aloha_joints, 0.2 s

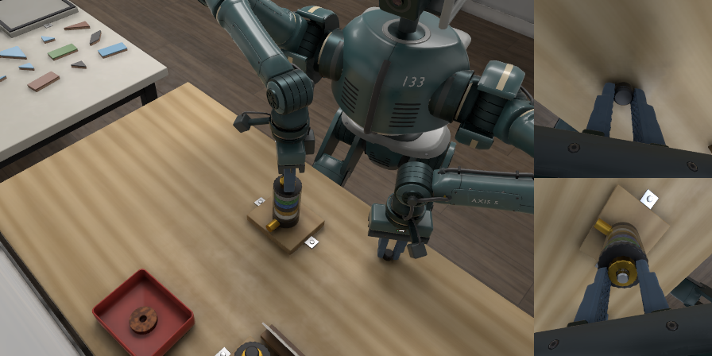R joints 138 21 -121 102 -46 74 117, 401 -66 964, -1 3 -100, -82 -57 -1, 30. L joints 110 46 -108 124 100 -79 98, 364 155 837, 1 -1 -100, 39 -92 1, 20. Torso joints 247. Base. Camera 943 215 1639, -57 -35 -74, -53 85 1
[1.928, 0.795, -1.892, 2.163, 1.741, -1.376, 1.711, 0.18, 2.408, 0.371, -2.108, 1.782, -0.806, 1.296, 2.047, 0.27, 0.247, 0.000, 0.000, 0.000]

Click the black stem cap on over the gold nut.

[1.926, 0.794, -1.894, 2.162, 1.741, -1.376, 1.711, 0.00, 2.471, 0.330, -2.190, 1.782, -0.738, 1.253, 2.431, 0.22, 0.247, 0.000, 0.000, 0.000]
